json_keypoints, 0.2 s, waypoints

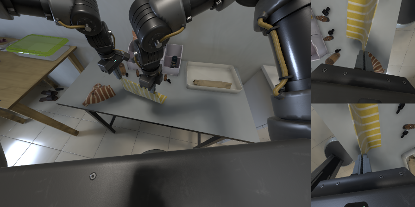R 441 -20 169, 7 -4 -100, 84 -53 8, 4. L 551 151 168, 6 -4 -100, -84 54 -8, 2. Base. Head -5 58. Camera 119 -6 558, 53 -5 -85, -9 -100 0
{"right": {"points": [432.8, -15.5, 289.1, 430.8, -14.0, 168.5, 450.7, -26.6, 170.4]}, "left": {"points": [543.5, 156.3, 287.7, 541.6, 157.1, 167.2, 560.4, 145.0, 168.9]}, "base": [0.0, 0.0, 0.000], "head": [-0.089, 1.011]}

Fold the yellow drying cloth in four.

{"right": {"points": [414.8, -3.2, 275.1, 420.3, -7.7, 154.9, 437.0, -18.4, 157.7]}, "left": {"points": [527.0, 167.5, 274.9, 531.7, 165.4, 154.6, 548.4, 154.7, 157.1]}, "base": [-0.1, 0.0, 0.000], "head": [-0.090, 1.010]}
